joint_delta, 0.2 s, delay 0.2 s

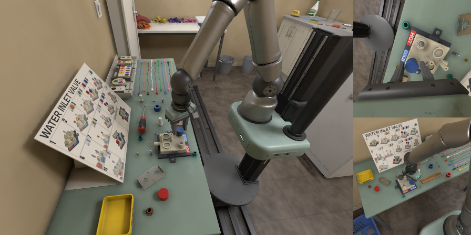R joints 18 22 36 125 -21 39 -84, 428 92 887, 0 0 -100, 90 44 0, 41. Torso joints 480. Base. Camera 515 555 1379, -11 -73 -67, -99 13 3

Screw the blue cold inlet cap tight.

R601534622503413517070500
